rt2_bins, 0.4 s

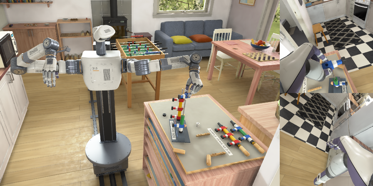R 360 -270 355, 0 0 -100, 100 0 0, 96, tips 15 -12 123, 21 106 124, 4 106 125, -13 107 122, -28 104 102. L 555 512 329, 17 -40 -90, -97 -21 -9, 5, tips 16 -33 124, 16 -60 125, 7 -45 63, -10 -43 56, -22 -42 51. Base. Camera 1567 102 932, -86 11 -49, 12 99 2

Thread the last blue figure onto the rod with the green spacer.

0 128 128 128 128 128 128 0 128 128 128 128 128 128 128 128 128 128 128 128 128 128 128 129 122 116 126 130 122 254 128 128 128 128 128 128 128 128 128 128 128 128 128 128 128 128 128 128
